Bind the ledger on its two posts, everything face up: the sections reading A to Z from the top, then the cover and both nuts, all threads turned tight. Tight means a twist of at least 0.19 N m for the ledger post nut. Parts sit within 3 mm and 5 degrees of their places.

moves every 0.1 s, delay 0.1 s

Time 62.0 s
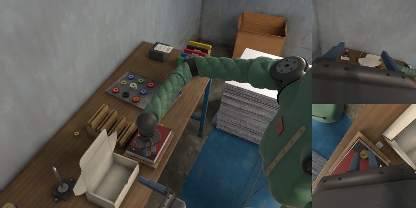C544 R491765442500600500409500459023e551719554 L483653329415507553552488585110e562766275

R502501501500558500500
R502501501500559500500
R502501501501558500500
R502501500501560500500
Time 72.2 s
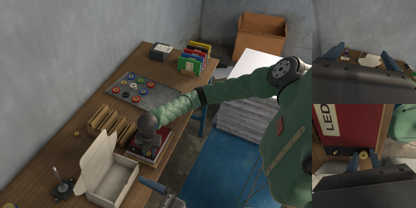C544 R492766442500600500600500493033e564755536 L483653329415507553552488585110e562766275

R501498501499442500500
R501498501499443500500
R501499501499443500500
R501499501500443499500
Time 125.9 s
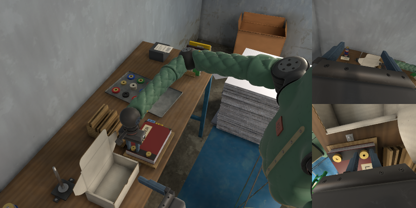C544 R473766451500600500406500533033e546708555 L483653329415507553552488585110e562766275

R501498500500453500500
R501498500500451500500
R501499500500450500500
R501499500499451500500
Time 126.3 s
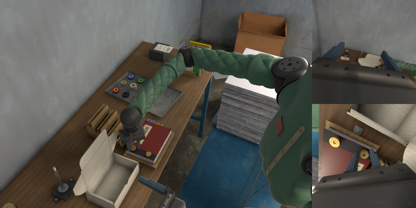C544 R473766451500600500406500467033e545704555 L483653329415507553552488585110e562766275

R501498500499451500500
R501498501500451500500
R501499501500450500500
R500499500500451500500
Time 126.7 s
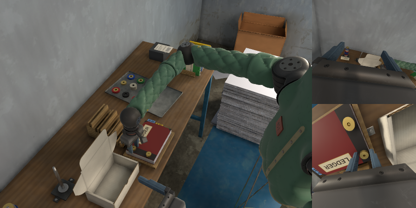C544 R474766451500600500451500413033e544700556 L483653329415507553552488585110e562766275

R500498500500451500500
R501498500500450500500e493491496
R501498500500450500500
R501498500500453500500
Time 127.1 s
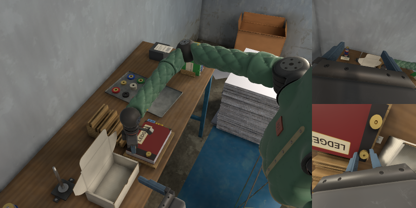C544 R473766451500600500529500404033e542695556 L483653329415507553552488585110e562766275

R502499500500471500500
R501499501500489500500
R501499501
hold
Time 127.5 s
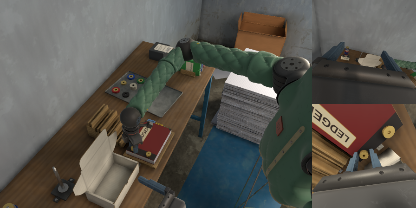C544 R473766451500600500553500415033e542694556 L483653329415507553552488585110e562766275

R501498500500501500467
hold
hold
hold
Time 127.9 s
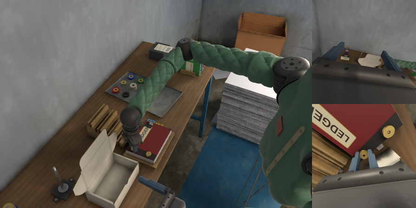C544 R473766451500600500552500415023e542694556 L483653329415507553552488585110e562766275

R501499500500503500500
R501499500500520500500
R501499500500538500500
R501499500500547500500
R501499500500548500500
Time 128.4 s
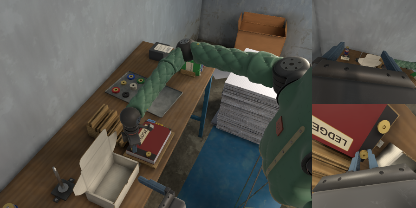C544 R473766451500600500527500404023e542696556 L483653329415507553552488585110e562766275

R501499500500550500500e499508496
R501499500501550500500
R501499501501549500500
R501499501500549500500
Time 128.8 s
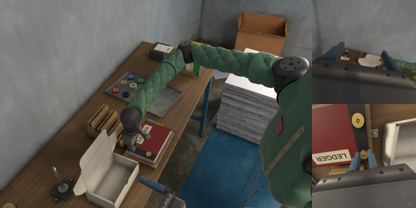C544 R473766451500600500458500409023e543699556 L483653329415507553552488585110e562766275

R501499501500549500500
R501499501501549500500
R501499501501550500500
R501499501501550500500
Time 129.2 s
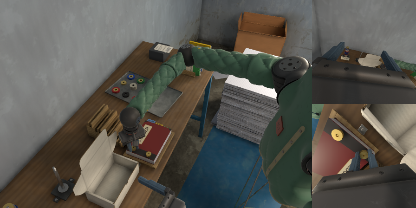C544 R473766450500600500409500459023e544703555 L483653329415507553552488585110e562766275

R501499501501549501500
R501499501501546501500
R501499501500529500500
R501499501500511500500
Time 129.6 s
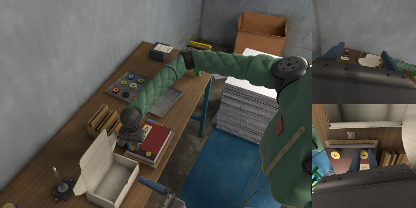C544 R473766450500600500404500528023e546708555 L483653329415507553552488585110e562766275

hold
hold
R502499501500500500510
hold
hold
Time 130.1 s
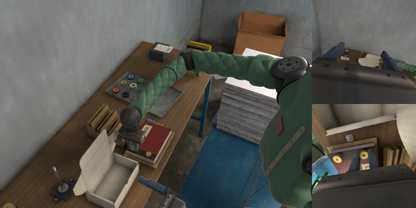C544 R473766450500600500408500538023e546709555 L483653329415507553552488585110e562766275

hold
R501498500500496500500
R500498499500479500500e494494498
R500499499500462500500
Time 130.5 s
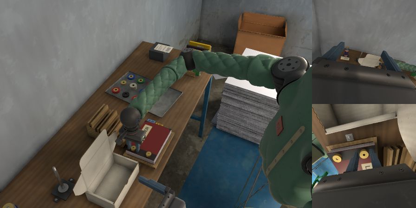C544 R474766451500600500406500534033e546708555 L483653329415507553552488585110e562766275

R501499500500452500500
R501498500500451500500
R501498500500451500500
R501498500499451500500
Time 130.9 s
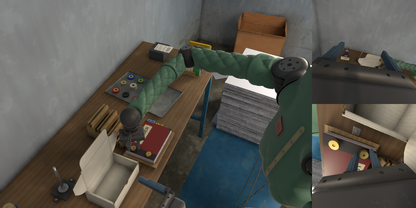C544 R473766451500600500403500475033e545704555 L483653329415507553552488585110e562766275

R501499500499451500500
R501498501500450500500
R501499501500450500500
R501499500500451500500e494489498
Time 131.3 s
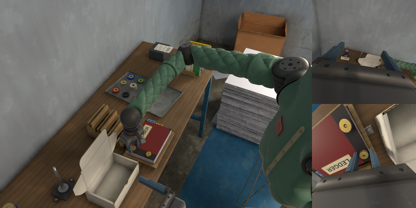C544 R473766451500600500443500418033e544700556 L483653329415507553552488585110e562766275

R501499500500451500500
R501498500500450500500
R501498500500451499500
R501498500500454500500
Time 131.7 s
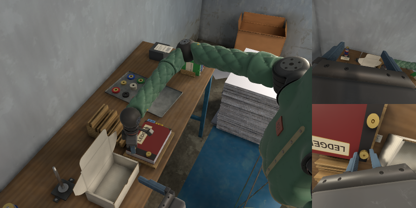C544 R473766451500600500511500401033e542696556 L483653329415507553552488585110e562766275

R501499500500471500500
R501499501500488500500
hold
hold
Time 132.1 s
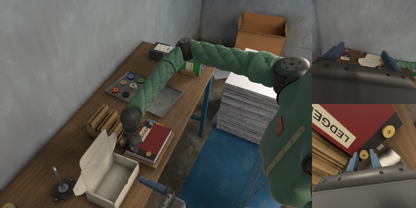C544 R473766451500600500553500415033e542694556 L483653329415507553552488585110e562766275

R502499500500501500467
hold
R501498500
hold
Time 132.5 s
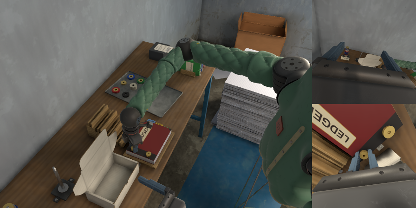C544 R473766451500600500552500415023e542694556 L483653329415507553552488585110e562766275

R501498500500503500500
R501498500500520500500
R501498500500538500500
R501498500500547500500
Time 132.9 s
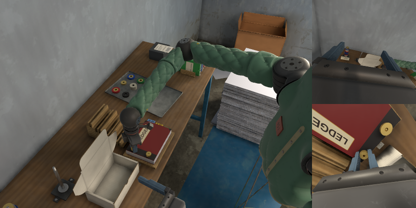C544 R473766451500600500535500406023e542695556 L483653329415507553552488585110e562766275

R501498500501549501500
R501498500501550501500
R501498500500550500500
R501498501500549500500e499508496
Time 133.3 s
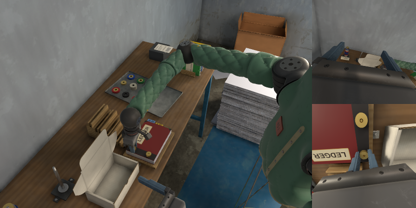C544 R473766450500600500458500409023e543700556 L483653329415507553552488585110e562766275

R501498501500549500500
R501498501500549500500
R501498501501549500500
R501498501501550500500
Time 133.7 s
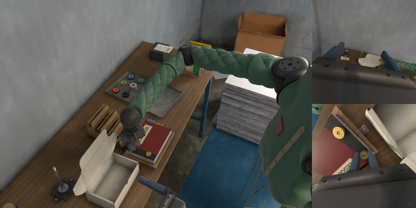C544 R473766450500600500413500451023e544702556 L483653329415507553552488585110e562766275

R501498501501550500500
R501498501500549501500
R501498501500546501500
R501498501500530500500
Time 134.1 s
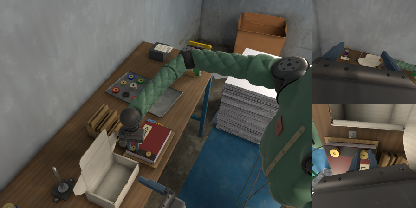C544 R473766450500600499402500520023e545707555 L483653329415507553552488585110e562766275

hold
hold
R502498501501500500500
hold
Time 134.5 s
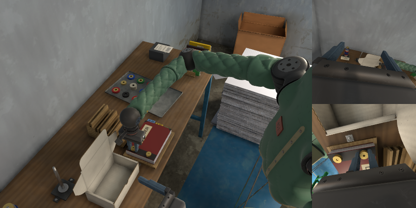C544 R473766450500600500408500538023e546709555 L483653329415507553552488585110e562766275

hold
R502498501500499500510
hold
hold
hold
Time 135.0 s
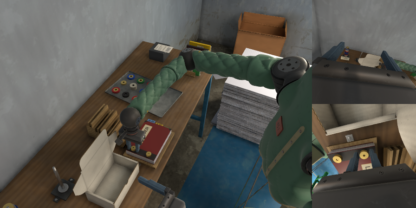C544 R473766451500600500407500538033e546708555 L483653329415507553552488585110e562766275

R500499500500497500500
R500499500500480500500
R501499500500462500500
R501499500500452500500
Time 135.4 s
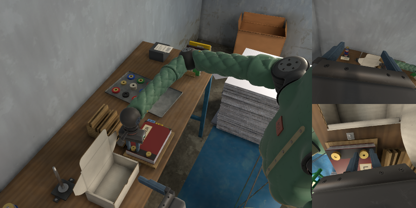C544 R473766451500600500402500520033e546708555 L483653329415507553552488585110e562766275

R501499500500450500500e493488499
R501498500500450500500
R501498500500450500500
R501498500500451499500
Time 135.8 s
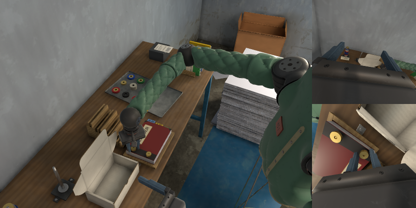C544 R473766451500600500418500443033e544702556 L483653329415507553552488585110e562766275

R501498500500450499500
R501499500500450500500
R501499500499451500500
R502499501499451500500
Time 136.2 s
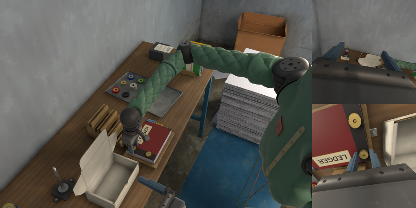C544 R473766450500600500467500406033e543699556 L483653329415507553552488585110e562766275

R501498501500450500500
R501498500500451500500
R501499500500454500500
R501499500500470500500e495494497
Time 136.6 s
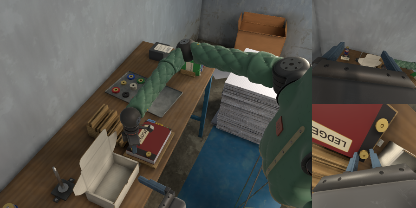C544 R473766451500600500537500407033e542696556 L483653329415507553552488585110e562766275

hold
R501498500
R501499500500500500500
R501498500500500500467
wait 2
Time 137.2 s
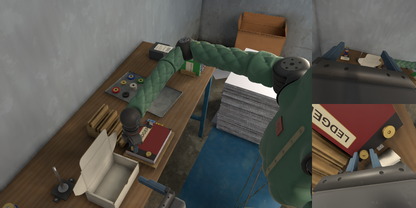C544 R473766451500600500553500415033e542694556 L483653329415507553552488585110e562766275

hold
hold
hold
R501499500500511500500
R501499500500530500500
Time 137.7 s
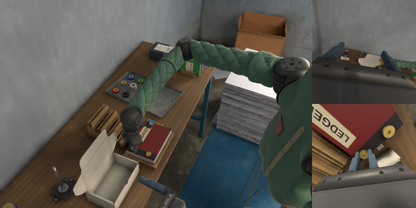C544 R473766451500600500553500415023e542694556 L483653329415507553552488585110e562766275

R501499500500544500500
R501499501500549500500
R501499501500549500500
R501499500500550500500
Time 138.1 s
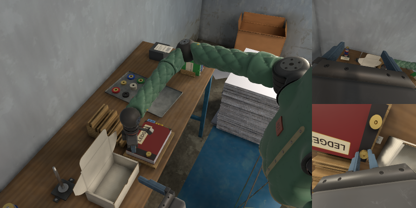C544 R473766451500600500492500400023e543698556 L483653329415507553552488585110e562766275

R501499500500550500500
R501499500501550500500
R501499500501550500500
R501499500501549500500e499508496
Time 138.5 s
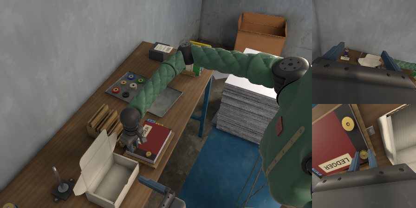C544 R473766451500600500435500424023e544701556 L483653329415507553552488585110e562766275

R501499501500550500500
R501499501500549500500
R501499501501549500500
R501499500501550500500
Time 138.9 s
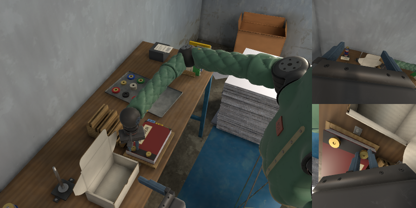C544 R473766451500600500401500485023e545704555 L483653329415507553552488585110e562766275

R501499500501538500500
R501499500500520501500
hold
hold
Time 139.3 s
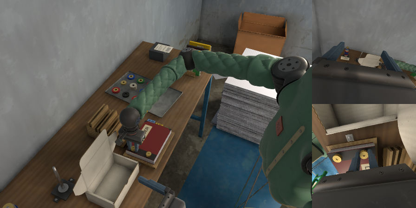C544 R473766451500600500408500538023e546708555 L483653329415507553552488585110e562766275

hold
R501499501500499500510
hold
hold
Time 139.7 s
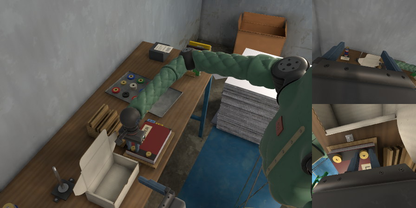C544 R473766451500600500407500538033e546708555 L483653329415507553552488585110e562766275

hold
R501498500500490500500
R501498500500471500500
R501499500500456500500
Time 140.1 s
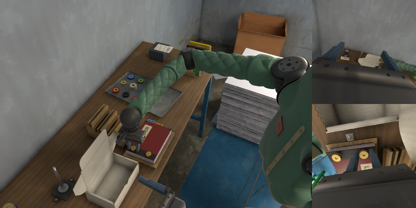C544 R473766451500600500404500528033e546708555 L483653329415507553552488585110e562766275

R502499500500451500500
R501498500500450500500
R501498500500451500500
R501499500500450500500
